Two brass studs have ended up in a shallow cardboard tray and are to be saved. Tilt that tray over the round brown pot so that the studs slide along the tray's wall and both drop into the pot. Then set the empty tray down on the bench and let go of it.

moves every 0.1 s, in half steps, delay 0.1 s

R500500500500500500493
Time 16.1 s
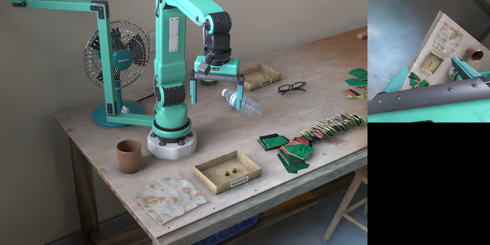C530 R521671564500600500403500523110

R500508503500496500500
R499520510499492499486
R500540520497484500500
R498562530496476499492
R497584540496466499500
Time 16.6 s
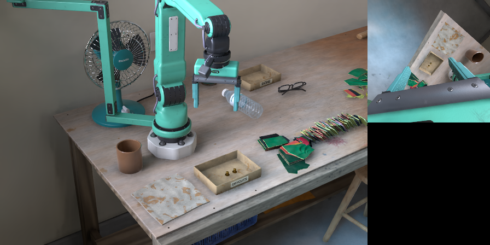C530 R521674566500600500402500518088

R497604548496460499493
R496616552494456500500
R497624554494456500493
R497626554493456499500
R497628551493458499493
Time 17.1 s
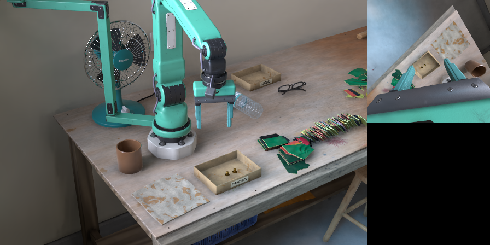C530 R521695575502600496400501491074

R497628548493460499500
R497630545494462500492
R498630541494466500500
R498632535494468500493
R498626530494476500500
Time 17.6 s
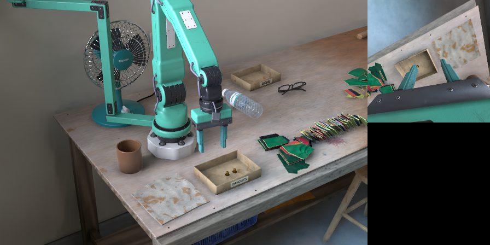C530 R520723585504600492407501463052

R498616521497482500493
R500596514497488500500
R500574508
R500548506
R500526503
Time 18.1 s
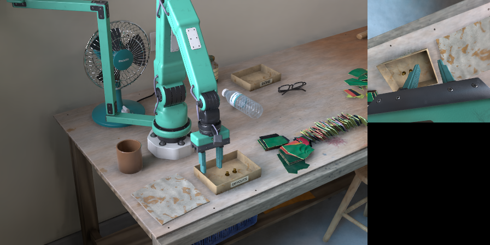C530 R520742588505599491411500455045

hold
hold
hold
R500502500
R499512499
R497524500
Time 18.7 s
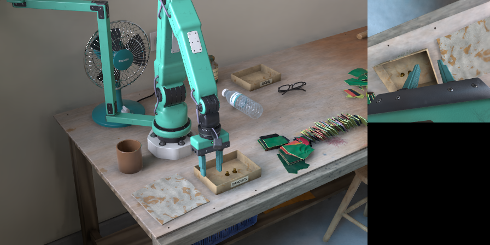C530 R520743588505599491411500455045

R497540500501500501500
R497550500501500501478
R499554499
R499552499
R499544499
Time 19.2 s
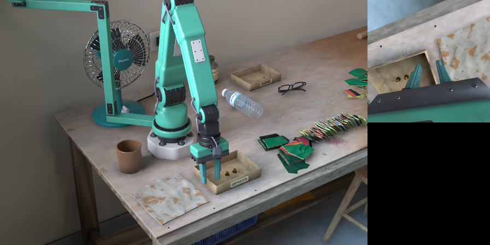C530 R520752587504600492411500455023

R500536500
R500524500
hold
R500504500500500500500
R500500500501500501477
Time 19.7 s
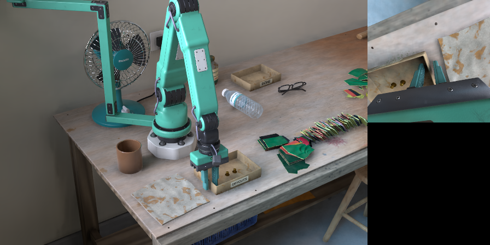C530 R520757587504600492411500455023

R500500500
hold
R500500500500500500500
hold
hold
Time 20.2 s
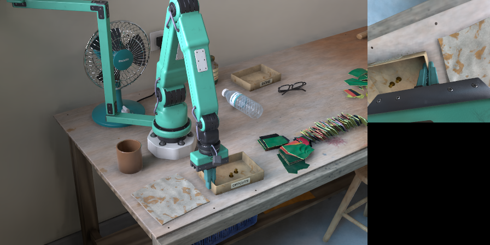C530 R520757587504600492411500455002

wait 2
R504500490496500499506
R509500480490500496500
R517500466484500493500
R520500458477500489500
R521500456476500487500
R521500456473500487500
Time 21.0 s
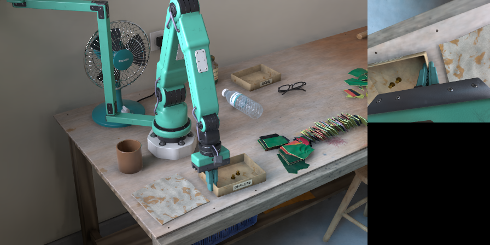C530 R521757584507599487411500455003

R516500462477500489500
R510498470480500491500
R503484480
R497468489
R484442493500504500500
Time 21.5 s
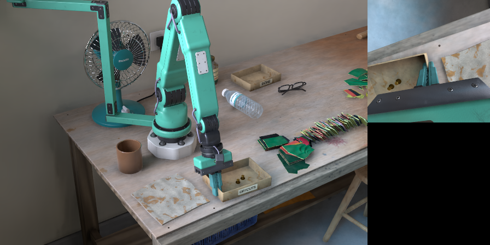C530 R525756577513596474411500455003

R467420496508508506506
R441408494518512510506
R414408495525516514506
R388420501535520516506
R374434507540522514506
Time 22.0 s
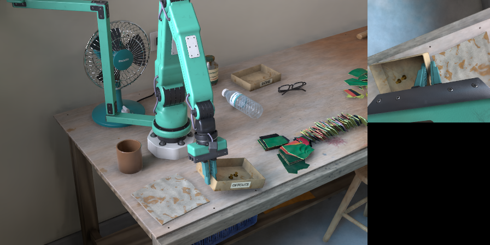C530 R518742576508597479409499460011

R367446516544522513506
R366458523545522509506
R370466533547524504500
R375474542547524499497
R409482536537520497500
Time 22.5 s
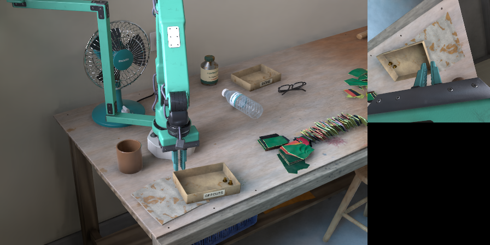C530 R490731579500600509403502475011

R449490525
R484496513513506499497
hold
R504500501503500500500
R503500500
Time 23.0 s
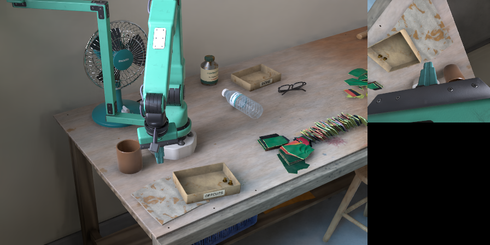C530 R481729584502598522402506483000

hold
hold
R510502496496500501540
R518502490489502503540
R535506482479502504540
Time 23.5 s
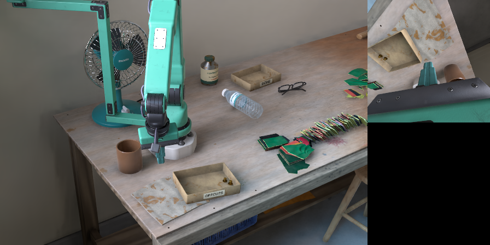C530 R482729583502598521402506482000

R548510475467504504540
R560520469460504503526
R567528465455506500500
R562540466455506497500
R555548471458506494500
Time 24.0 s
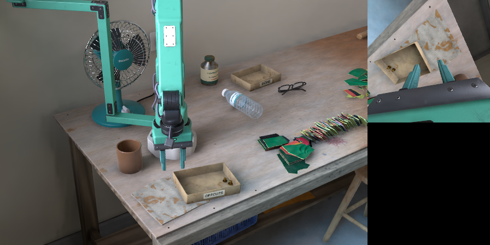C530 R492733578500600498401500484045

R538550479466504494500
R527546487476502496500
R514532494
R508518497493500499500
hold
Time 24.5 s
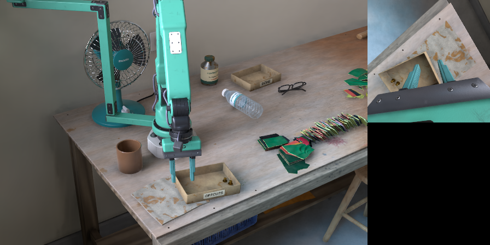C530 R498741574503598480401500487045

hold
hold
hold
R500512500
R500524500
R500540500
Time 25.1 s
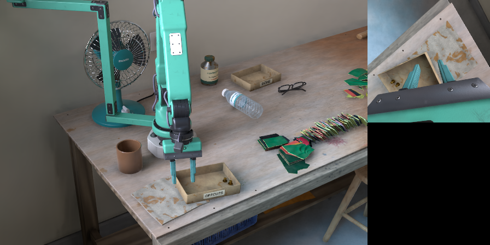C530 R499743574503598479401500487045

R500550500499500499483
R500554500
R500552500
R500544500
R500536500500500500500
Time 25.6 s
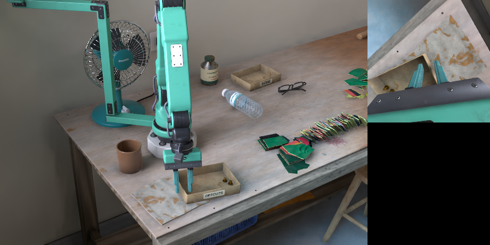C530 R499753574503598478401500487028

hold
R500512500
hold
R500502500500500500472
hold
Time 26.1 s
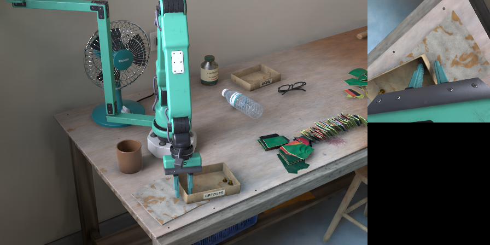C530 R499755574503598478401500487028

hold
hold
hold
hold
R500484500
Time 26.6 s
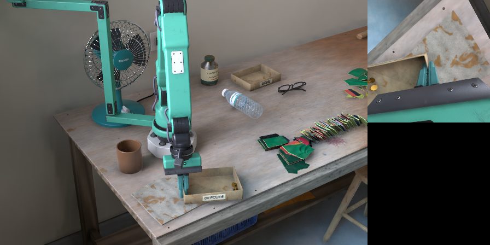C530 R498756574503598478401500487002

R497466500500502500500
R489438503504504501500
R476418507510506501500
R453406515523508503500
R433406524533510504500
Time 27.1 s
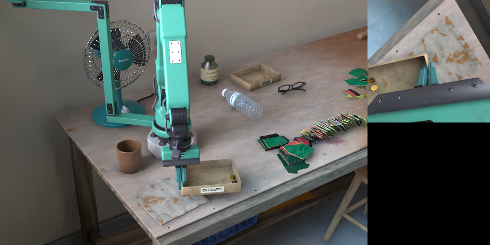C530 R496746575502598481401500489002

R416418535542512503500
R409432542548512500500
R408448549550512496500
R411460552548514492500
R416470558548514489500
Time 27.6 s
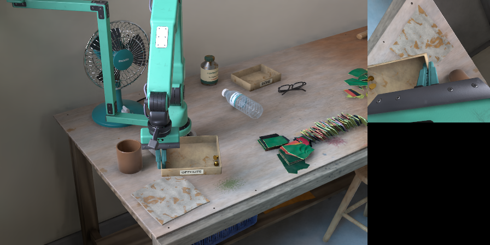C530 R478731583502599512400502497002

R425476560548514483500
R432482565547514479500
R437486568544516476500
R442490569541516473500
R447492572538518470500
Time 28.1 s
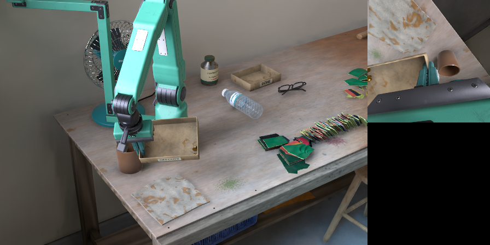C530 R465727594515592537401513508002

R453494572536518468500
R457494573533520465500
R461496575528522463500
R466498576526524463500
R473502572520524466500
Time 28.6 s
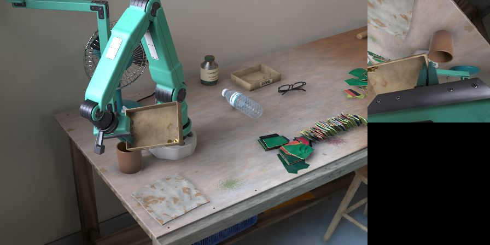C530 R455726610544573552410533528002

R479504564517524469500
R486504551511520475500
R491504537509514480500
R497502523
R500502511503504494500
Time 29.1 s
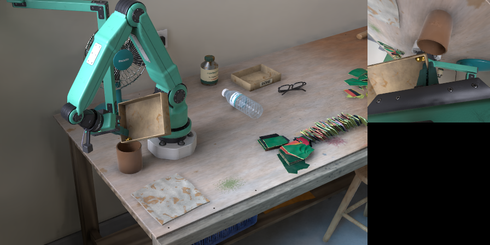C530 R452726620561561551421544542002

hold
hold
hold
R501498504503502494500
R501498510506502489500
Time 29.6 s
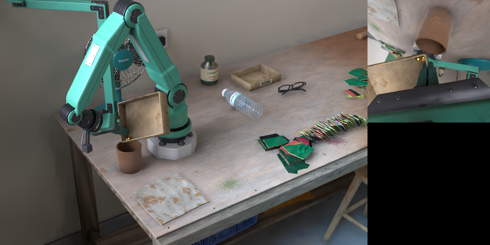C530 R452726620562560551422545543002

R504498516513504479500
R507498521517506472500
R508502523521506465500
R508504523526508461500
R507508521528506458500
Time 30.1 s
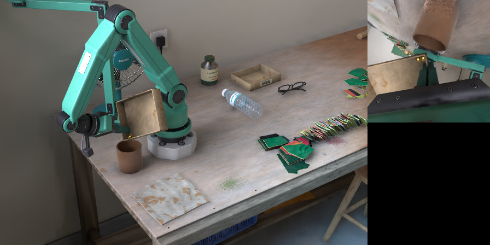C530 R453726624572544553431552550002

R504508516530506456500
R501510510528504458500
R499508504528504461500
R500506503530502465500
R500504503530502468500
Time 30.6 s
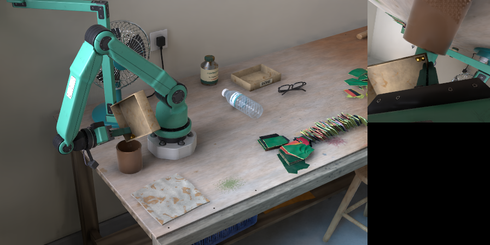C530 R454728626582508556451558565002

R504500504527500470500
R506496506526500472500
R506492503527500473500
R500490500528498475500
R494482494527496476500
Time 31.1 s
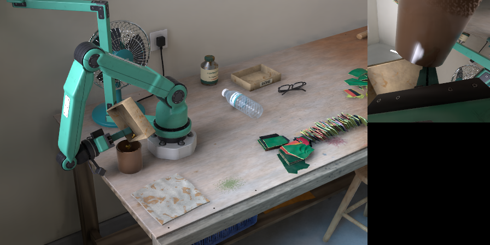C530 R455727627582484555461554574002

R490476490526496477500
R489476489523496480500
R489480489518496485500
R493488493513498490500
R496494496
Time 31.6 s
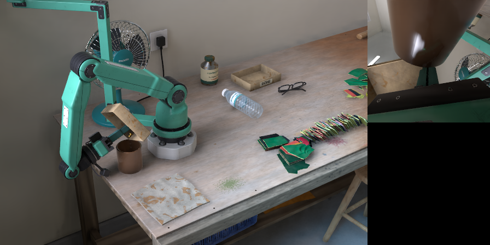C530 R453723625577464553466547581002

R499498499503500497500
hold
hold
hold
hold
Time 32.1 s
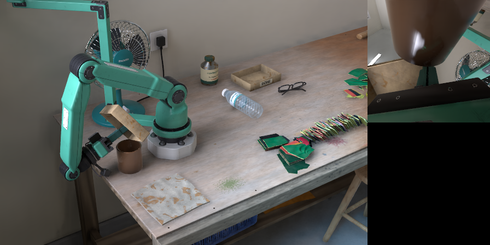C530 R452723625576462553466546582002

hold
hold
hold
R503498494499496504500
R504496487494492508500
R509494477493484516500
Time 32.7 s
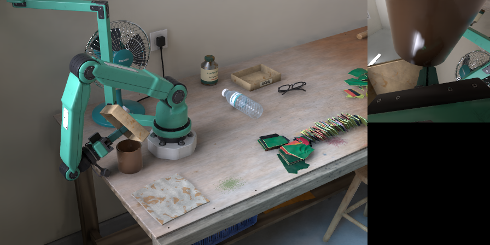C530 R453723625576462553466546582002

R513494468490478521500
R517494460486472528500
R520494455483468531500
R524494453479468532500
R526496452477468534500
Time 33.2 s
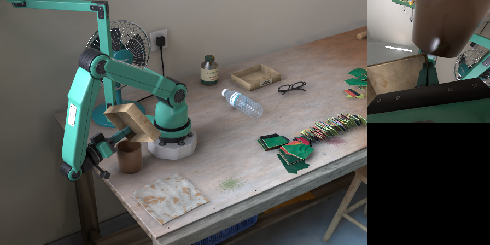C530 R456722618570480568445545570002

R528498452474468534500
R530502453473468532500
R531502455470470532500
R533504456470470532500
R536506456469472531500
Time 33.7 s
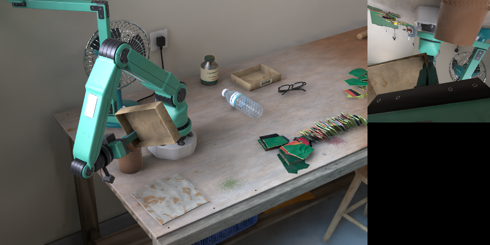C530 R461722609557505582424541550002

R538508456467472530500
R540508458463474528500
R541508459462474527500
R544510459460474525500
R545510461460476525500
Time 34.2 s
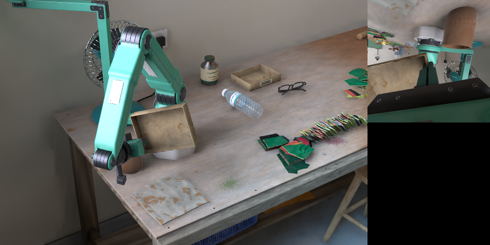C530 R468723601536534587409532525002

R548512461459476521500
R550512462457478520500
R551514463456478518500
R555516465455478517500
R557516466453478513500
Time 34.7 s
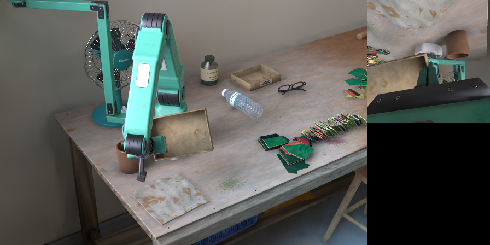C530 R478725593514561578402521502002

R558516468452478511500
R561518471452480508500
R562518472450480507500
R565520475449482503500
R567522476449482500500
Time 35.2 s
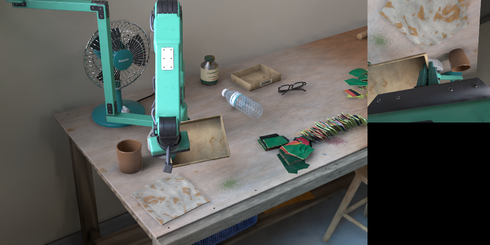C530 R491729587497585552402509481002

R567524479449482497500
R569526482451482496500
R569528485452482491500
R572530488452482488500
R574536492452480486500
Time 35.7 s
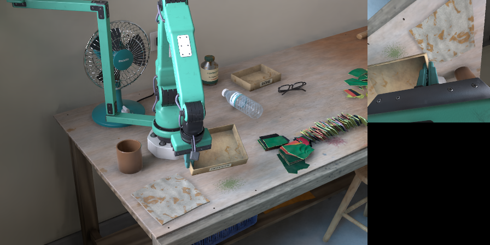C530 R504734583494597524405502469002

R574542495452482483500
R574552498455482483500
R569558502459484481500
R561564505468486484500
R548566506476488487500
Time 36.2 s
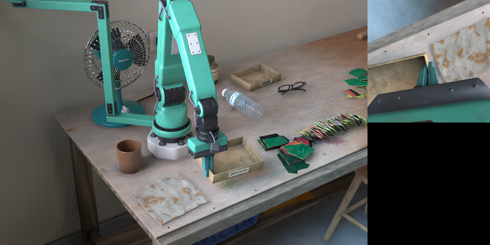C530 R519743582503600492410500457002

R534562506484492490500
R523554506
R513544504494498497500
R507534501
R503522500
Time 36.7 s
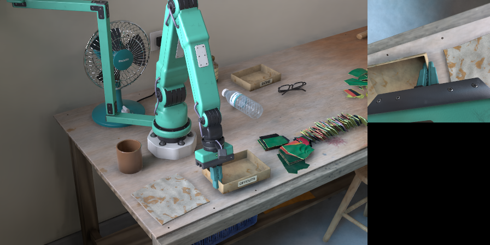C530 R525754583510598481412500452002

hold
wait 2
R501500501500500500500
hold
R501500501500500500516
hold
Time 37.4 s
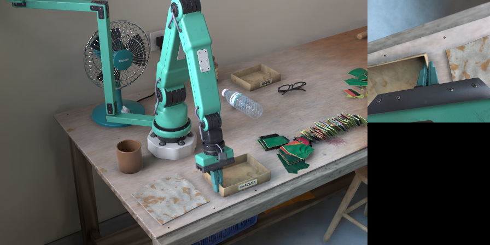C530 R526757583511598481412500452002

hold
hold
R500498500
R500488500
R500474500
